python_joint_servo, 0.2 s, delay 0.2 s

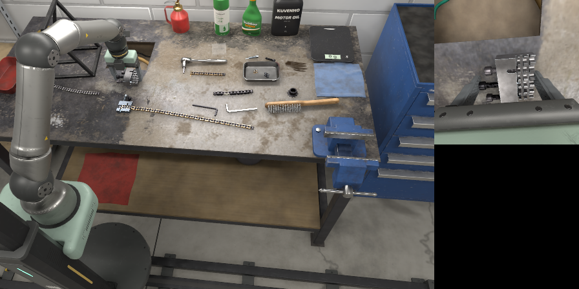R joints 24 30 13 94 -8 57 -9, 566 -134 19, 0 0 -100, 1 -100 0, 89. Torso joints 411. Base. Camera -383 -633 977, 56 10 -82, 11 -99 -4
arm.servo_j([0.417, 0.530, 0.226, 1.639, -0.132, 0.989, -0.159])
arm.gripper.move(0.089)
torso.move(0.411)
base.move(0.000, 0.000, 0.000)

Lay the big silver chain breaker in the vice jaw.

arm.servo_j([0.482, 0.442, 0.222, 1.594, -0.102, 1.116, -0.239])
arm.gripper.move(0.070)
